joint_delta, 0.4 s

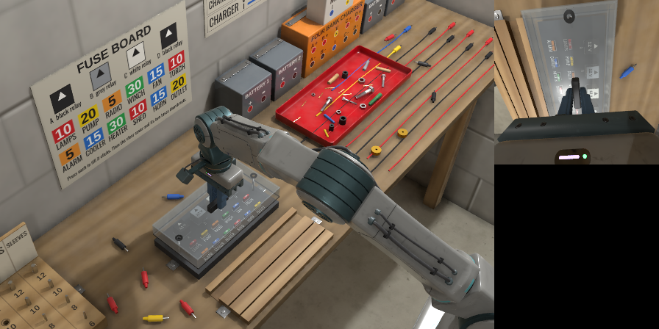R joints -22 48 -42 80 33 64 74, 658 -24 93, 0 0 -100, 99 -14 0, 14. Torso joints 496. Base. Camera 124 705 1150, 37 -59 -72, -84 -54 1

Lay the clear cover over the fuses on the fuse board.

R501502501499500499499486
